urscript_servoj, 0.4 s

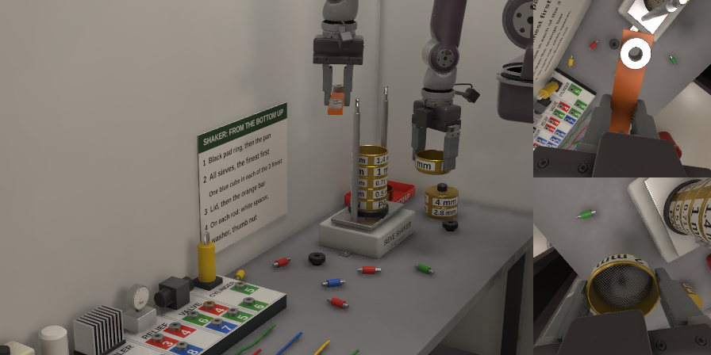R joints -39 30 45 97 1 7 -30, 306 11 215, 1 1 -100, 93 -38 0, 79. L joints 2 17 30 97 0 36 -67, 438 204 370, 1 0 -100, -90 -43 -1, 27. Torso joints 894. Base. Camera -358 1722 776, 51 -80 -32, -85 -53 -1
servoj([-0.6816, 0.5310, 0.7775, 1.6983, 0.0144, 0.1247, -0.5176]) # right
rq_move(41) # right
servoj([0.0369, 0.3005, 0.5215, 1.6866, -0.0006, 0.6239, -1.1673]) # left
rq_move(181) # left
set_torso([0.894])
set_base([0.000, 0.000, 0.0000])

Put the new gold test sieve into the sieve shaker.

servoj([-0.5730, 0.5455, 0.6362, 1.5857, 0.0054, 0.3694, -0.6167]) # right
rq_move(68) # right
servoj([0.0364, 0.3016, 0.5209, 1.6842, -0.0015, 0.6262, -1.1661]) # left
rq_move(203) # left
